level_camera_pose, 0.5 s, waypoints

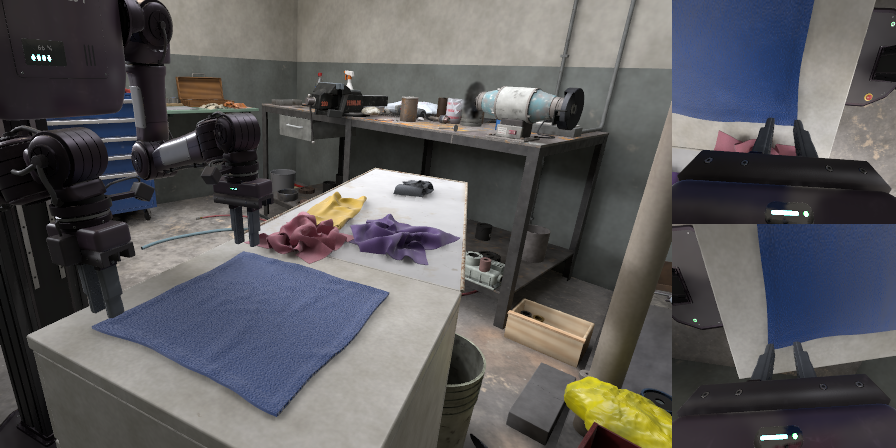R -309 319 510, 10 99 -5, 88 -11 -47, 27. L -165 318 772, 6 100 -4, -88 7 47, 27. Base. Camera 1160, 1 34 94, 100 -4 0
R423580378510599495588489453027 L459579443506600496412507547027 B500500500

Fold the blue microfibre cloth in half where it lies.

R423586378500600500588500452027 L459586443500600500412500547027
